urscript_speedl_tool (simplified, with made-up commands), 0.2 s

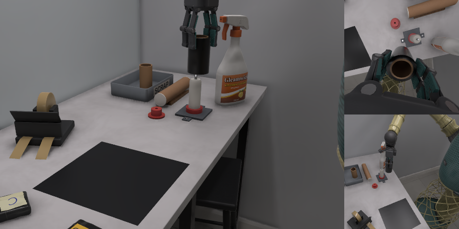R 80 189 979, 0 100 -1, 83 0 55, 60. Base. Camera 440, 1 39 92, 100 -2 0

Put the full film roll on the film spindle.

speedl(in_tool([0.186, 0.124, 0.007, 0.00, 0.00, 0.00]), a=5)
rq_move(123)
set_base([0.000, 0.000, 0.00])
